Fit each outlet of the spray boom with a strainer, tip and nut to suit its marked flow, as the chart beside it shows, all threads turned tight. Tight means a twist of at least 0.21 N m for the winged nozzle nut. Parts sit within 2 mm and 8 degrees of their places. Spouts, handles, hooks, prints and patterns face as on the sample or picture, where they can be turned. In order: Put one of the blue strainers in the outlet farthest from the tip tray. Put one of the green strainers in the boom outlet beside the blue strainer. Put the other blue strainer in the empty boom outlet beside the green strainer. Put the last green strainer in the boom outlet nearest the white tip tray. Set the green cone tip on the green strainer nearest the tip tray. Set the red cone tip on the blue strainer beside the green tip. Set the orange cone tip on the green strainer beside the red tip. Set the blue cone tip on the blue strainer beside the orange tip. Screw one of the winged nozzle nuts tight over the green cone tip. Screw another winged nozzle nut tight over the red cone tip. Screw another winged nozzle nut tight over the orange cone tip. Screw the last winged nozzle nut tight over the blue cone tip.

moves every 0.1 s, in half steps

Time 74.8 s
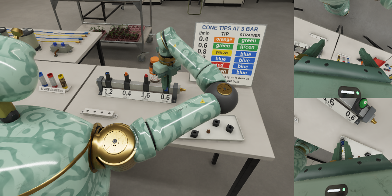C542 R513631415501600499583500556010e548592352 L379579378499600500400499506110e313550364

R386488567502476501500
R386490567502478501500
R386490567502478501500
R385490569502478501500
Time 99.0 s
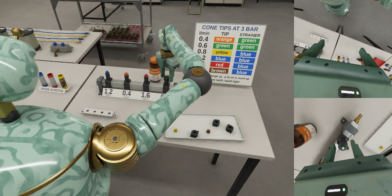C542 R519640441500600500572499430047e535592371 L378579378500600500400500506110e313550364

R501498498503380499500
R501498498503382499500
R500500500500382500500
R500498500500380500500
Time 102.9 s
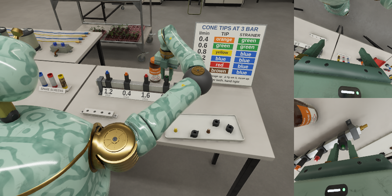C542 R519640441501600500584499446028e535592371 L378579378500600500400500506110e313550364

R499500497499620502500
R499500497501616503500
R499500497501594503500
R499500497499564502500
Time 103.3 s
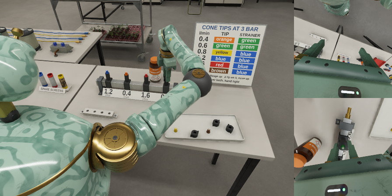C542 R519640441501600500519500402028e535594371 L378579378500600500400500506110e313550364

R499500497499534502500
hold
hold
R501500498500524500500
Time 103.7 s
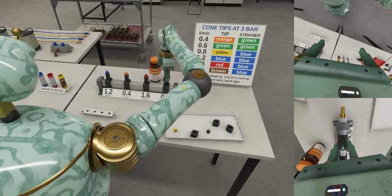C542 R519640441500600500503500400028e535595371 L378579378500600500400500506110e313550364

R501500498500548500500
R503500499499554502500
R503500499499544502500
R503500499500524500500
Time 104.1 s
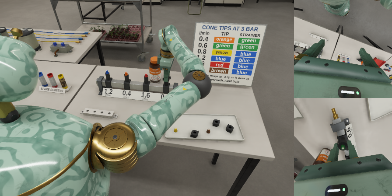C542 R519640441500600500472500404028e536596372 L378579378500600500400500506110e313550364

R501500498498508499500
hold
hold
R502500497500514500500
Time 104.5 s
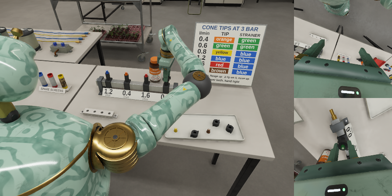C542 R519640441500600501465501406028e536596372 L378579378500600500400500506110e313550364

R502500497500526500500
R502500497497528501500
R501500498498524499500
R501500498498514499500
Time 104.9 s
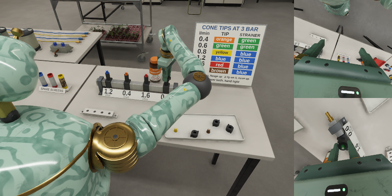C542 R519640441500600501448501414028e536597372 L378579378500600500400500506110e313550364

hold
hold
R502500497497514501500
R502500497497526501500
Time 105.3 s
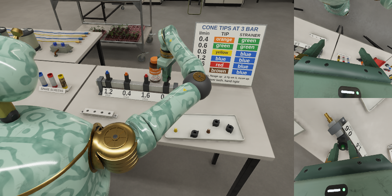C542 R519640441501600501443501418028e536597372 L378579378500600500400500506110e313550364

R502500497497528501500
R502500497497524501500
R501500498497514501500
hold
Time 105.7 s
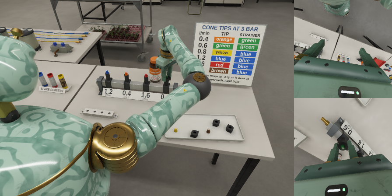C542 R519640441501600501430501428028e536597372 L378579378500600500400500506110e313550364

hold
R502500497499514502500
R502500497499526502500
R502502497497528501500
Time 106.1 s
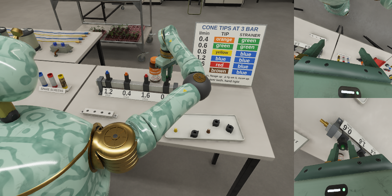C542 R519640441501600501424501435028e536598372 L378579378500600500400500506110e313550364

R501502498497524501500
R501502498499514502500
hold
hold
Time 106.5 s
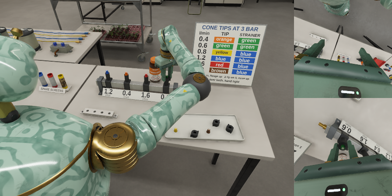C542 R519640441501600501417501444028e536598372 L378579378500600500400500506110e313550364

R502502497499514502500
R502502497497526501500
R502502497497528501500
R501502498499524502500
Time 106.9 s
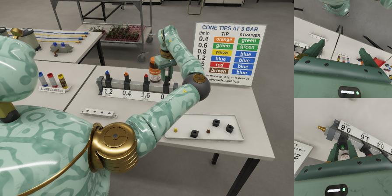C542 R519640441501600501410501457028e535599372 L378579378500600500400500506110e313550364

R501502498499514502500
hold
hold
R502502497499514502500
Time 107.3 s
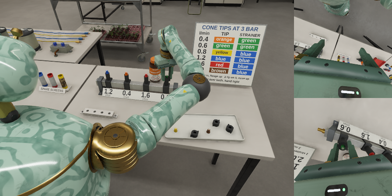C542 R519640441501600501407501463028e535599372 L378579378500600500400500506110e313550364

R502502497499526502500
R502502497499528502500
R502502497499524502500
R502502497499514502500
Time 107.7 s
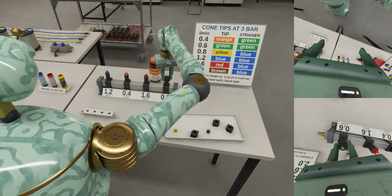C542 R519640441501600501402501480028e535600372 L378579378500600500400500506110e313550364

hold
hold
R502502497499498502519
R502502497499492502500
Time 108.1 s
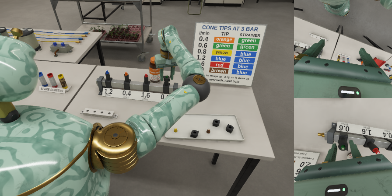C542 R519641441501600500402501481047e535600372 L378579378500600500400500506110e313550364

R501500498499470502500
R497498501499446502500
R497498501500422500500
R498498499503404499500
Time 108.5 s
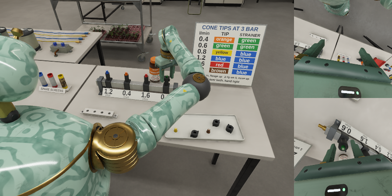C542 R519641441501600500420500440047e535598372 L378579378500600500400500506110e313550364

R501498498502396501500
R501498498500398500500
R500498500500418500500
R497498501500444500474
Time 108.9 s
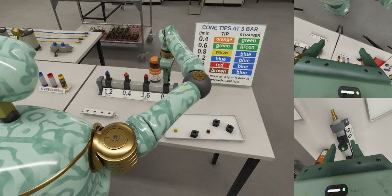C542 R519641441500600499474500404047e535596372 L378579378500600500400500506110e313550364

R498498499502468501500
R501498498503484499500
R501500498500494500500
R501500498500498500500
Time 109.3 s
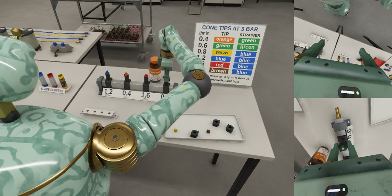C542 R519640441500600500485500401028e535595372 L378579378500600500400500506110e313550364

hold
R501500498500498500490
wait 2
R501500498500532500500
R501500498500568500500
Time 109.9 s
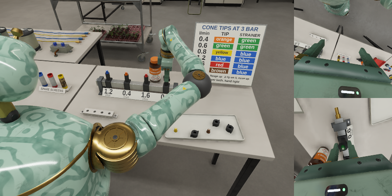C542 R519640441500600500477500403028e536596372 L378579378500600500400500506110e313550364

R501500498498596499500
R501500498498614499500
R500500500498624499500
R500500500499620502500
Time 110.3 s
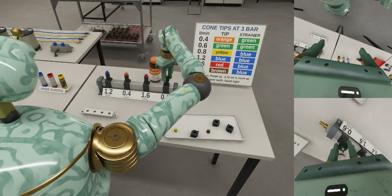C542 R519640441501600500416501446029e536598372 L378579378500600500400500506110e313550364

R500500500499600502500
R502500501499572502500
R502500501499538502500
R503500499499518502500
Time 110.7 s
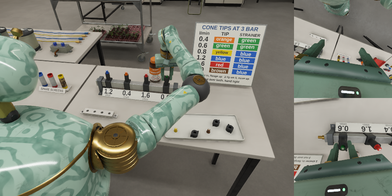C542 R519640441500600500400500494028e535600372 L378579378500600500400500506110e313550364

hold
R501500498500504500500
hold
hold
R503500499500504500511
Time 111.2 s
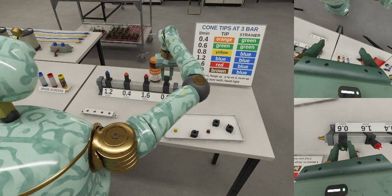C542 R519640441500600500400500496030e535600372 L378579378500600500400500506110e313550364

hold
R500500500
hold
hold
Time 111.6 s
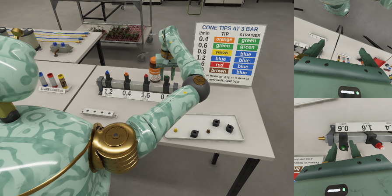C542 R519641441500600500400500498039e535600372 L378579378500600500400500506110e313550364

hold
hold
R499472497
R501448496500498500500
R506448480500492500500
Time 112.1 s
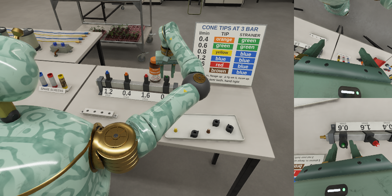C542 R519635441500600500400500498039e535597372 L379579378500600500400500506110e313550364

R514464459500484500500
R525484435500456500500
R534500419500426500500
R534508412500406500500
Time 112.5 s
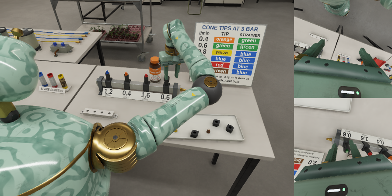C542 R524631429500600500406501467039e543595362 L379579378500600500400500506110e313550364

R533510413500400500500
R532514415500398500500
R532516415500398500500
R533516413500396500500
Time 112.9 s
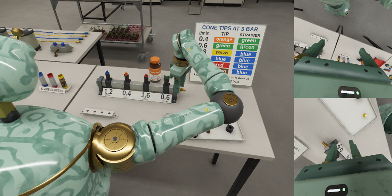C542 R531634411500600501453501412039e552597344 L378579378500600500400500506110e313550364

R533516413500396500500
R533520413498396499500
R532524418498398499500
R531530420500398500500
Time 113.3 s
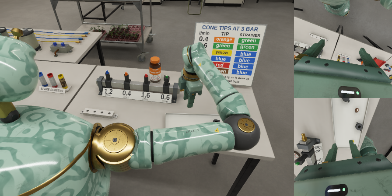C542 R538638393501600500526500403039e555601325 L378579378500600500400500506110e313550364

R530536421500400500500
R525546432500406500500
R519558448500418500500
R513560470500444500500
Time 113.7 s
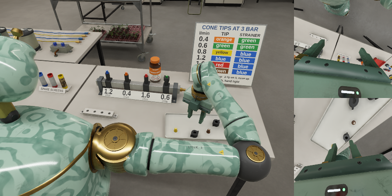C542 R543648379500600500581500442039e555605308 L378579378500600500400500506110e313550364

R505554489500470500500e498510482
R501538498e501510496
R500522500500498500500
R500510500
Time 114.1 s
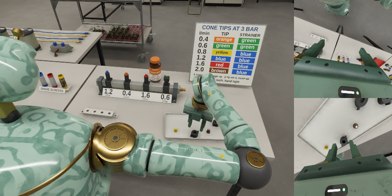C542 R544657377500600500588500453039e554606306 L379579378500600500400500506110e313550364

hold
hold
hold
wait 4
R499506497
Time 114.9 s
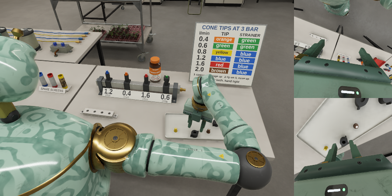C542 R544658377500600500588500453039e554606306 L378579378500600500400500506110e313550364

R499514494
R500524493
R501528496
R501522498
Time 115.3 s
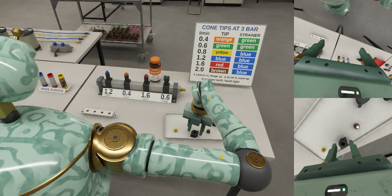C542 R544663376500600500588500453039e554607305 L378579378500600500400500506110e313550364

R501514498500500500494
R501508498
R499504497
R498502499500500500494
